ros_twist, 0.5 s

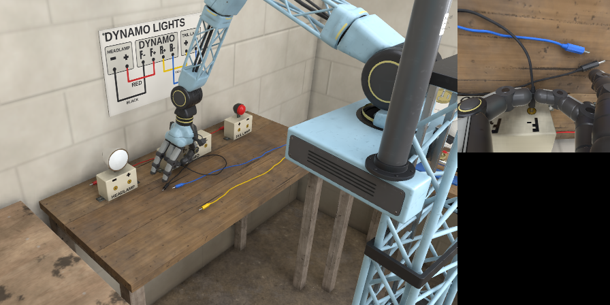R 735 155 886, 7 9 -99, -14 99 8, 3, tips 0 -15 156, 30 95 176, 0 11 159, -30 98 175. Base. Camera -369 865 1692, 66 -56 -50, -64 -77 3

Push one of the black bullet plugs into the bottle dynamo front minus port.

twist: {linear: {x: 0.036, y: 0.005, z: 0.001}, angular: {x: 0.00, y: 0.00, z: 0.00}}
gripper: {position: 0.000}
thumb: {thumb_x: 0.000, thumb_y: 0.000, thumb_z: 0.000}
index: {index_x: 0.000, index_y: 0.000, index_z: 0.000}
middle: {middle_x: 0.000, middle_y: 0.000, middle_z: 0.000}
ring: {ring_x: 0.000, ring_y: 0.000, ring_z: 0.000}
cmd_vel: {linear: {x: 0.000, y: 0.000}, angular: {z: 0.000}}
